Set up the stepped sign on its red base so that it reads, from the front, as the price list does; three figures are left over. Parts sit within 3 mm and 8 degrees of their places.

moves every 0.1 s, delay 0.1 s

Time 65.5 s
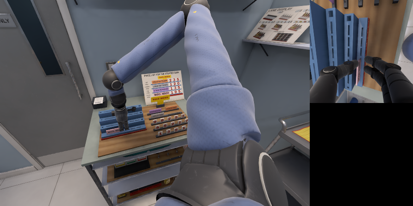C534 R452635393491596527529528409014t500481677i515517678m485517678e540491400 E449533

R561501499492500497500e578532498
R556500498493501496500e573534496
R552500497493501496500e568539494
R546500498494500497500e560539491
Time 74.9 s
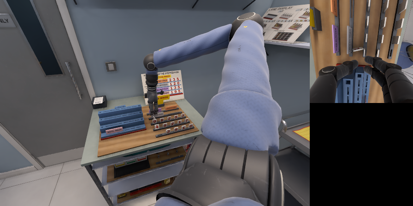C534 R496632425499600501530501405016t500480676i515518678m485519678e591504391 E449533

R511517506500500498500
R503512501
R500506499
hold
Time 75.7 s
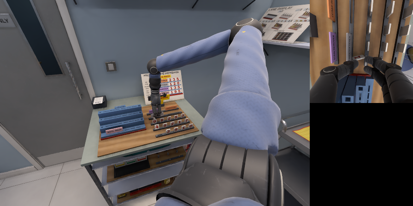C534 R500639428501600501529500404015t500481677i515518678m485518678e593509392 E449533

hold
R501496503
R502493509
R504493522
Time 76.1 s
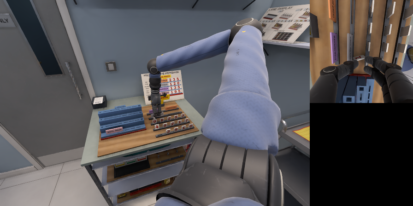C534 R500638429501600501529500404015t500481677i515518678m485518678e593509392 E449533

R506494534501500501500
R508495544
R509496549
R507502542501500500500
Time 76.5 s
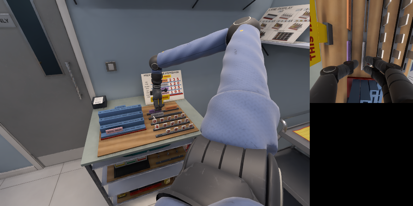C534 R503636445500600501529501404015t500481677i515518678m485518678e591508393 E449533

R505509530
R503512515502500500500
R501511504
R500507499
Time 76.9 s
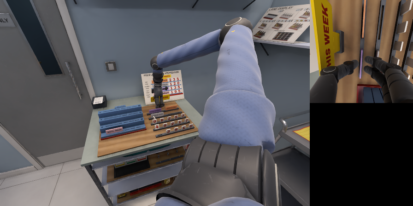C534 R505641457500600501530501404015t500481677i515518678m485518678e585508395 E449533

R501502498
R500499498
R500499498
hold
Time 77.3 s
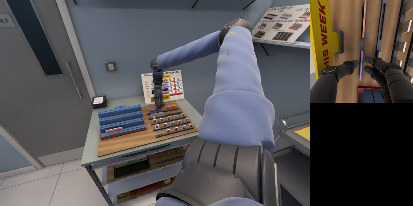C534 R505643457500600502529502404015t500481677i515518678m485518678e585509396 E449533

hold
hold
R500504498
R500509498
R500511498
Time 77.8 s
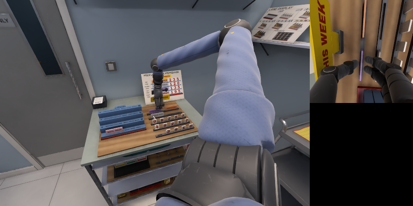C534 R505644457500600502529502404015t500481677i515518678m485518678e585510396 E449533

R500509498t500501500m500499500
R501506499t500505498i500497499m500496499
R501503499t500504500i500497500m500496500
Rt500505500i500495500m500495500
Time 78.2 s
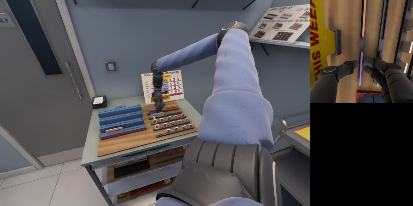C534 R505648457500600502529502404013t500482677i515518678m485517678e584511397 E449533

Rt500504500m500495500
Rt500505500i500495500m500495500
Rt500505500i500495500m500494500
Rt500499500i500495500m500500499
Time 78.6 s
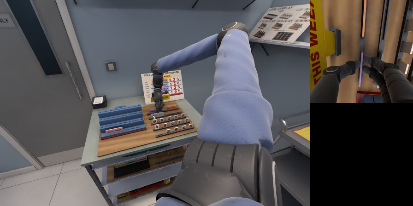C534 R505649457500600502529502404003t500487677i515513678m485512678e584512397 E449533

Rt500507497i500495498m500494497
Rt500517491i500488494m500486493
Rt500527485i500482490m500480490
Rt500527485i500481490m500479490
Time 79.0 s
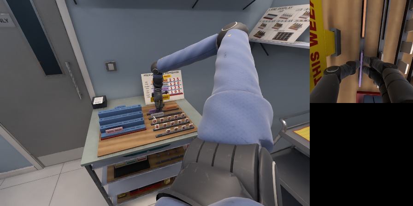C534 R505649457500600502529502404000t500488677i515511678m485511678e584512397 E449533

R500496498
R500490498
R500481498
R500465498
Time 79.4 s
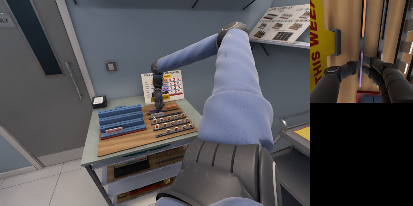C534 R505648456500600502530502404000t500489676i515510677m485510678e585511397 E449533

R500451498e505485492
R500440498
R499438498
R493445493
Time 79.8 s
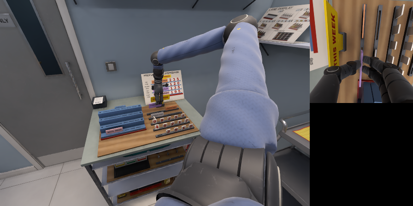C534 R505629456499600502529503404000t500489676i515510677m485510677e589505392 E449533

R486457487
R473473477500499500500
R462488467501499500500
R454496461502500501500
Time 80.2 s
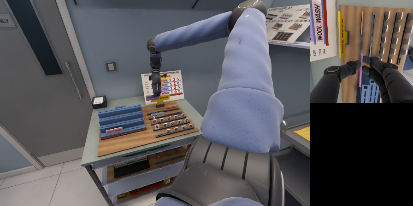C534 R499611451499600503530503405000t500489676i515510677m485510677e586495389 E449533

R451498458502500501500
R451499457502500501500
R451499457502500502500
R450499457502500502500
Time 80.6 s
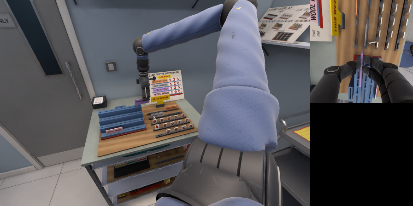C534 R478611434499600507530507405000t500489676i515510677m485510677e575488390 E449533

R451498458502500502500
R451498458502500502500e462491505
R450499458e460492504
R451499458501499502500e456491501
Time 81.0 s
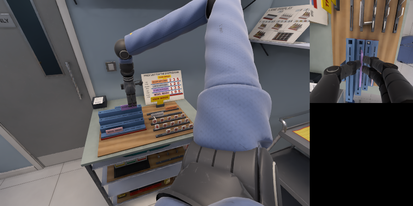C534 R457611417498599511530511405000t500489676i515510677m485510677e558482391 E449533

R453501461502499502500
R461509469502500502500
R471520480e471516513
R484532495e484534523
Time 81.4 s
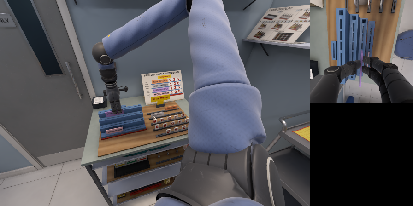C534 R438613402497599514530514406000t500489676i515510677m485510677e538476391 E449533

R493541506e489536523
R497535507e491525515
R498521503e495516509
R499509500
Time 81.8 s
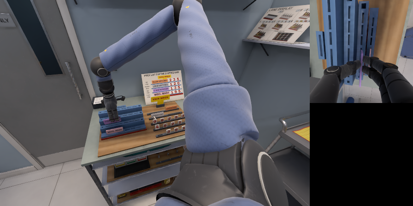C534 R433629402496599513530513406000t500489676i515510677m485510677e530488397 E449533

hold
R501500499
hold
R500500499
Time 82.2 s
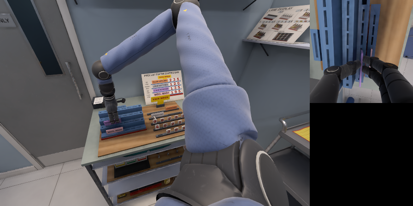C534 R433631402495599513530514406000t500489676i515510677m485510677e530490399 E449533

hold
hold
hold
hold
R501500500
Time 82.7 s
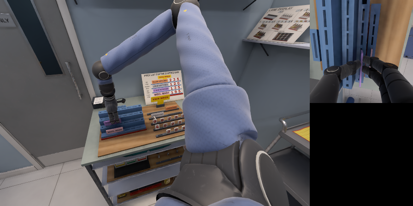C534 R433632402495599513530514406000t500489676i515510677m485510677e530490399 E449533

R501501501499500500500
R501502501499500499500
R501503501499500499500
R500503500
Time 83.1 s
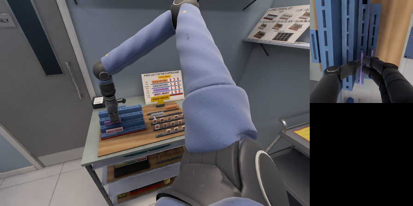C534 R433633403496599512530513405000t500489676i515510677m485510677e529490399 E449533

R500503499
R500503498
R501503498
R501502498501500500500
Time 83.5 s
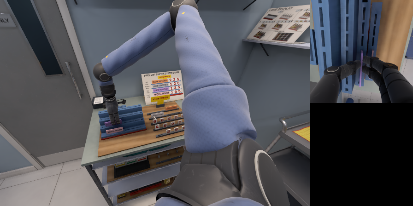C534 R433635403496599512530512405000t500489676i515510677m485510677e528491400 E449533

R500501498
hold
hold
R500498499
hold
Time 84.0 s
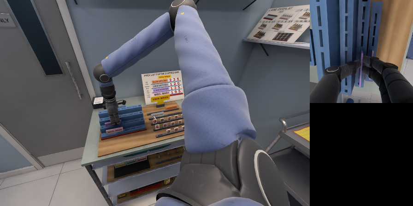C534 R433636403496599512530513406000t500489676i515510677m485510677e528492400 E449533

Rt500514493i500489495m500488495
R501499497t500501500i500499500m500499500
Rt500499500i500501500m500501500
R500498498t500498500i500502500m500503500
Rt500497499i500503499m500503499
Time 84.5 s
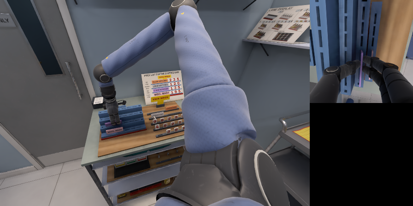C534 R433636403496599512530513406003t500487677i515512678m485512678e528492400 E449533

Rm500503499
Rt500498500i500502500m500502500
Rt500498500
R500497498502500501500
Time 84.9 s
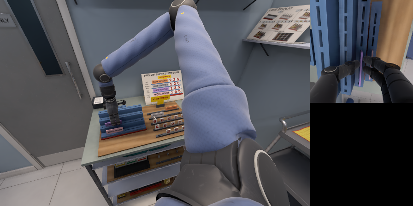C534 R433636403496599512530513406007t500485676i515514677m485515677e528492400 E449533

R500494498507500503500t500498500
R501492498511500503500
R500493499511500503500
R499494501510500503500i500501500m500501500
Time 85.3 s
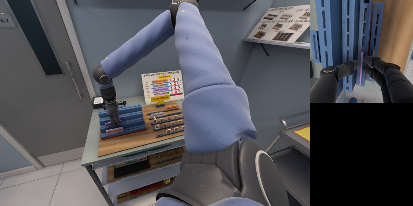C534 R433634403493597523530524408009t500483676i515515677m485515678e528490399 E449533

R499496503508500503500
R499498503506500502500t500499501
hold
R501495498i500501501
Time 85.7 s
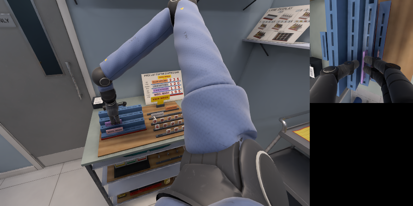C534 R432633405489594533529534411011t500482676i515516677m485516678e526488398 E449533

R502488496
R508483496499500500500t500499500i500502500m500502500
R519479501497500499500i500501500
R532480510494500498500e550506502
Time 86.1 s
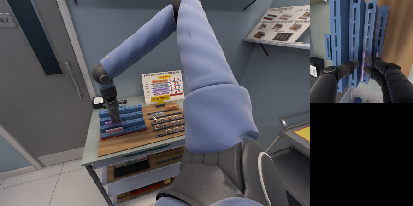C534 R435628405490594532529534410013t500482677i515517678m485517678e530486397 E449533

R544485521492500497500e563515504
R551490528490500497500e565521503
R553492530490500496500e562522501
R553492530490500496500
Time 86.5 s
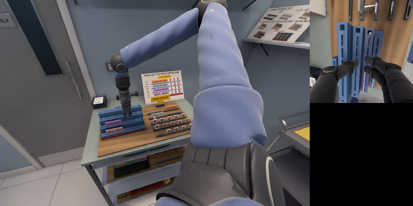C534 R454623414493598520530521407014t500481677i515517678m485518678e555490397 E449533

R553492530490501496500
R554491530491501496500
R554491531491500495500
R554492531490500495500e519499492
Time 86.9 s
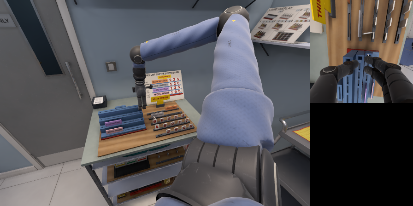C534 R478620427497600505530505405014t500481677i515517678m485518678e578499395 E449533

R554492531490500495500e508485489
R552493529491500496500e499478489
R547497526493500496500
R537508521495500496500
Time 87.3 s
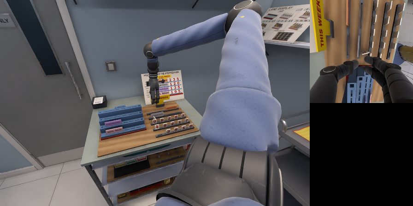C534 R500618440502599489530490405014t500481677i515517678m485518678e584496390 E449533

R523527512496500497500
R511541505
R504547501
R501542499
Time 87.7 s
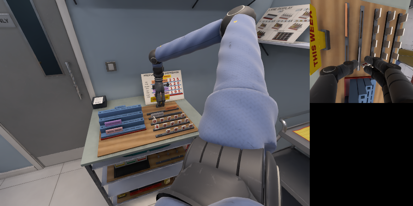C534 R508631445504599484530483406014t500481677i515517678m485518678e583499393 E449533

R501528498
R500515497
R500506498
hold
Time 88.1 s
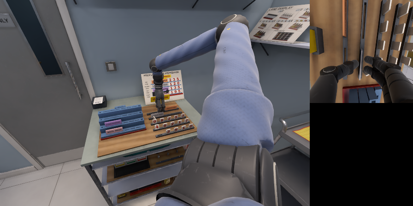C534 R508643444505599484530484406014t500481677i515517678m485518678e581505396 E449533

R500499499
hold
hold
hold
R500503497500501500500
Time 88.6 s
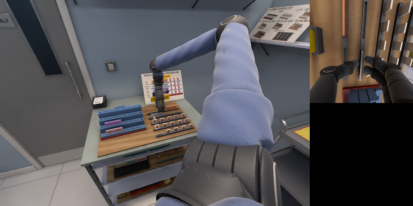C534 R508644445505599485530484406014t500481677i515517678m485518678e581506396 E449533

R500508496
R500511496
R500509497t500502500i500498500m500498500
R500506497t500504498i500496499m500497499
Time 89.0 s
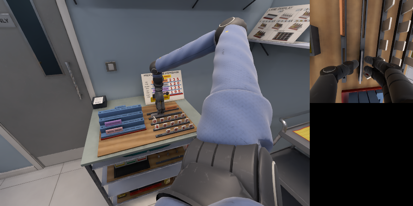C534 R508648444505599484529484406014t500481677i515517678m485518678e581508397 E449533

R500503497t500503500i500497500m500497500
Rt500504500i500495500m500496500
Rm500497501
Rt500504500i500495500m500496500
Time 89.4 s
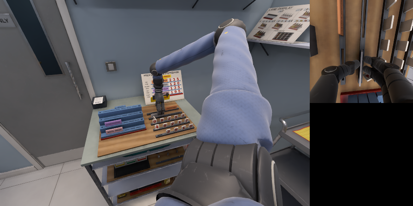C534 R508649443505599485529484406006t500485676i515513678m485514678e581509398 E449533

Rt500504500i500495500m500496500
Rt500499500i500499500m500495500
Rt500501500i500498499m500499500
Rt500511495i500491496m500493497
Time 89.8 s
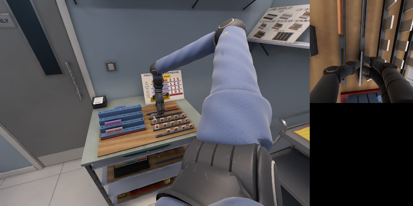C534 R508649444505599485529484406003t500486677i515511679m485511678e581509398 E449533

Rt500522489i500484492m500487493
Rt500528485i500478490m500481490
R500497499t500526486i500479490
R500491499m500481491
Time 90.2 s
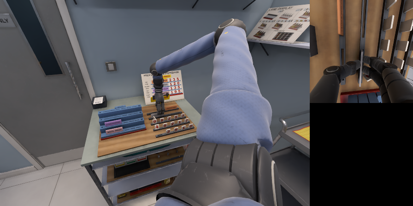C534 R508649443505599485529484406000t500489676i515510678m485510677e581509398 E449533

R500481499
R500466499i500479490
R500453499500500499500
R499443500
